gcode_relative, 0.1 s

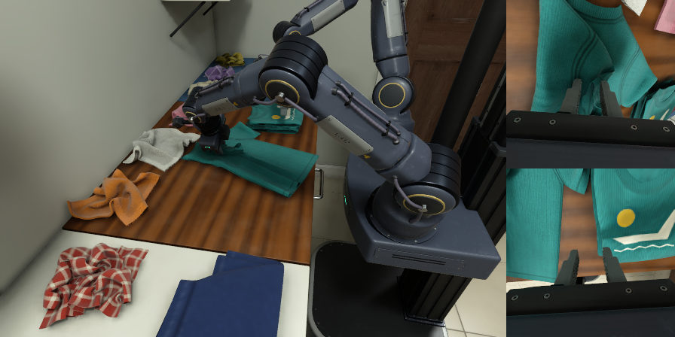R 385 -183 902, 0 0 -100, 1 -100 0, 34. L 563 -35 833, 0 -50 -86, 0 -86 50, 26. Base. Camera 286 719 1349, 18 -78 -61, -98 -21 -3

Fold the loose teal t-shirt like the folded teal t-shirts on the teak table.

T2 G91 G1 X0.4 Y-3.0 Z-0.4
